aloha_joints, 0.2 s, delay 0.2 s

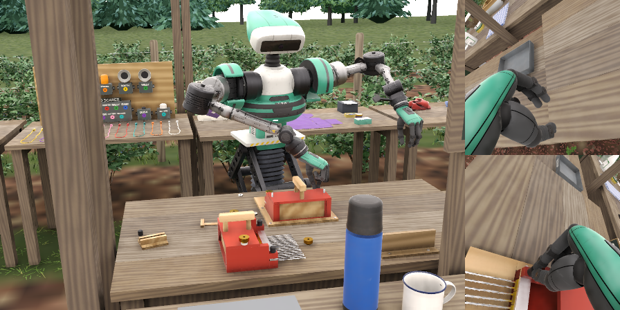R joints 99 44 -114 104 90 -30 -4, 480 -48 913, 3 3 -100, 47 88 4, 0, tips 15 37 125, 18 48 125, 7 43 72, -10 41 64, -22 39 58. L joints 32 103 -35 126 68 -49 46, 430 378 1009, 0 1 -100, -100 -8 0, 32, tips 15 -23 124, 24 -70 126, 6 -70 125, -10 -40 66, -21 -39 59. Torso joints 295. Base. Camera 1880 -911 1505, -90 35 -28, 37 93 -3
[0.559, 1.793, -0.616, 2.198, 1.195, -0.860, 0.795, 0.33, 0.015, -0.023, 0.124, 0.024, -0.070, 0.126, 0.006, -0.070, 0.125, -0.010, -0.040, 0.066, -0.021, -0.039, 0.059, 1.720, 0.762, -1.984, 1.811, 1.574, -0.525, -0.067, 0.00, 0.015, 0.037, 0.125, 0.018, 0.048, 0.125, 0.007, 0.043, 0.072, -0.010, 0.041, 0.064, -0.022, 0.039, 0.058, 0.295, 0.000, 0.000, 0.000]

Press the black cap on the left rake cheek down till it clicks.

[0.564, 1.803, -0.616, 2.204, 1.201, -0.856, 0.796, 0.33, 0.015, -0.023, 0.124, 0.024, -0.071, 0.125, 0.006, -0.071, 0.125, -0.010, -0.040, 0.065, -0.021, -0.039, 0.059, 1.789, 0.803, -1.939, 1.868, 1.619, -0.605, -0.060, 0.01, 0.015, 0.038, 0.125, 0.018, 0.048, 0.125, 0.007, 0.043, 0.072, -0.010, 0.040, 0.064, -0.021, 0.039, 0.058, 0.294, 0.000, 0.000, 0.000]
